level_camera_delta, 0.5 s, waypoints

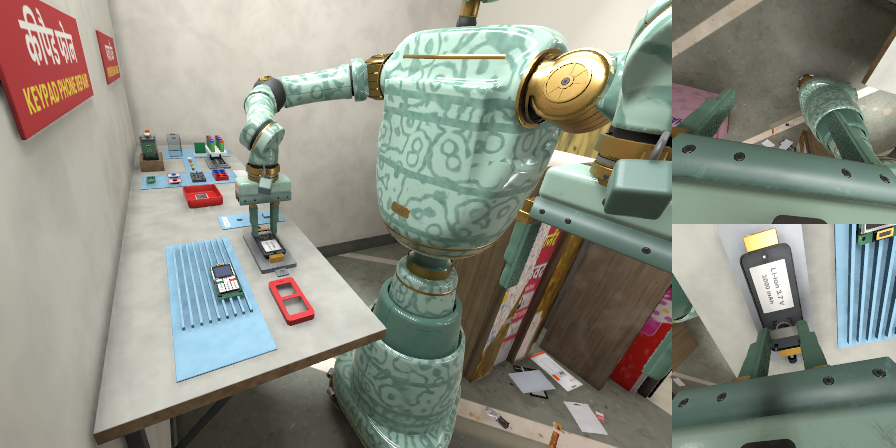R -139 333 642, 0 100 0, -89 0 -47, 32. L 228 176 220, 0 100 0, -51 0 86, 110. Base. Camera 373, 3 43 90, 100 -8 0

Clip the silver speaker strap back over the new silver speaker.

R500506500500500500497 L500500500 B500500500
